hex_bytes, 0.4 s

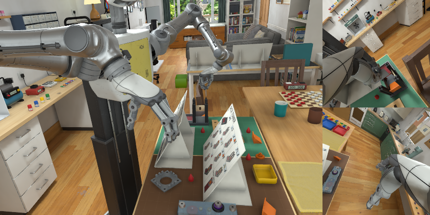R -47 279 509, 0 100 0, 87 0 -49, 104, tips 9 -10 133, 25 112 135, 6 113 135, -11 113 131. L 244 520 1445, -5 100 3, 98 6 -20, 0, tips 17 -41 134, 25 -57 135, 7 -57 135, -11 -46 60. Base. Camera 769, -3 40 91, 100 8 0

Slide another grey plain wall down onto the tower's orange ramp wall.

8008058028008008000008008008008008008008008008008008008007E7835947800800800FFF800800800800800800800800800800800800800800800
